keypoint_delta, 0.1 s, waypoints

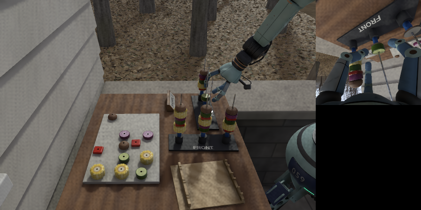R 238 553 905, -52 85 12, -77 -40 -49, 52, tips 0 -8 147, 50 29 147, -33 19 147. Base. Camera 656, -1 57 82, 100 1 0

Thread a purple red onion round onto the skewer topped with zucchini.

R490464501500500500500500500t500500500i500500500m500500500 B501500500
